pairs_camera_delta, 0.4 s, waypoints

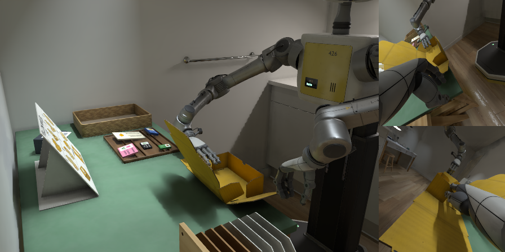R 69 179 1328, 23 97 -4, 42 -14 -90, 38, tips 30 105 101, 30 151 109, 4 166 110, -19 156 106. L 310 204 908, 4 96 27, 51 21 -83, 33, tips 15 -27 134, 25 -75 135, 7 -77 135, -12 -76 131. Base. Camera 1396, 0 -95 -33

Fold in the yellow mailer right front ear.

R: position x=+2 y=+9 z=+7 rotation rx=+1.2 ry=-1.2 rz=+1.5 grip=-15 thumb thumb_x=+0 thumb_y=+0 thumb_z=-1 index index_x=+3 index_y=-9 index_z=+8 middle middle_x=+1 middle_y=+0 middle_z=+1 ring ring_x=+0 ring_y=+0 ring_z=+0 | L: position x=-35 y=-82 z=+24 rotation rx=-0.1 ry=-0.5 rz=-0.2 grip=+31 thumb thumb_x=-3 thumb_y=+17 thumb_z=+0 index index_x=+0 index_y=-16 index_z=+0 middle middle_x=+0 middle_y=-15 middle_z=+0 ring ring_x=+0 ring_y=-17 ring_z=+0 | base forward=+0 left=+0 turn_left=+0.0
